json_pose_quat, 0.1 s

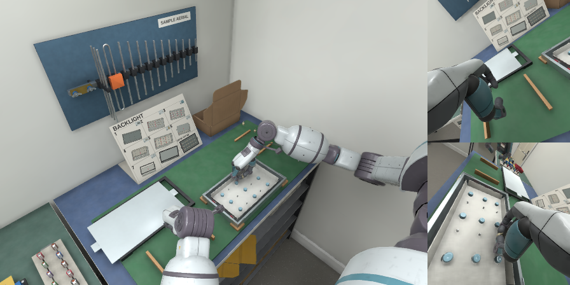R 627 -227 873, 0 1 -100, 34 94 0, 0, tips 25 44 132, 28 72 135, 9 56 78. L 575 183 950, 0 -1 -100, -100 1 0, 16, tips 24 -33 133, 26 -84 135, 8 -55 93. Base. Camera 162 448 1783, 52 -54 -65, -71 -70 1
{"right": {"position": [0.627, -0.227, 0.873], "rotation": [0.000, -0.171, -0.985, -0.003], "gripper": 0.000, "thumb": [0.025, 0.044, 0.132], "index": [0.028, 0.072, 0.135], "middle": [0.009, 0.056, 0.078]}, "left": {"position": [0.575, 0.183, 0.950], "rotation": [0.001, 0.705, -0.709, 0.004], "gripper": 0.016, "thumb": [0.024, -0.033, 0.133], "index": [0.026, -0.084, 0.135], "middle": [0.008, -0.055, 0.093]}, "base": [0.000, 0.000, 0.000]}

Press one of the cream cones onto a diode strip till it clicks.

{"right": {"position": [0.627, -0.228, 0.867], "rotation": [0.000, -0.172, -0.985, -0.002], "thumb": [0.025, 0.051, 0.129], "index": [0.029, 0.064, 0.131]}, "left": {"index": [0.025, -0.083, 0.135], "middle": [0.008, -0.054, 0.093]}}
